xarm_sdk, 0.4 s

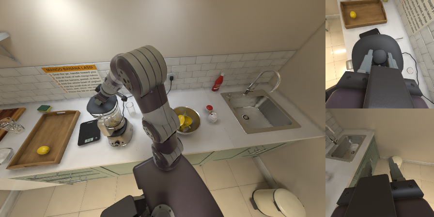R 489 -308 1301, 88 0 -47, 0 -100 0, 51. L -139 603 1324, -49 49 -72, 70 72 1, 40. Base. Head 62 52. Camera -25 67 1776, 29 55 -79, 88 -47 0
right.set_servo_cartesian([488.6, -307.9, 1300.8, -179.6, -61.9, -0.3])
right.set_gripper_position(457)
left.set_servo_cartesian([-139.4, 602.9, 1324.4, 179.4, -43.9, 136.2])
left.set_gripper_position(365)
base.move(0.0, 0.0, 0.0)
head.move(62.2, 51.8)

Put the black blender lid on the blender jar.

right.set_servo_cartesian([488.3, -307.2, 1301.2, -179.7, -61.9, -0.3])
left.set_servo_cartesian([-141.6, 603.9, 1320.1, 178.7, -44.0, 137.1])
left.set_gripper_position(276)
base.move(0.1, 0.0, 0.0)
head.move(62.1, 51.8)
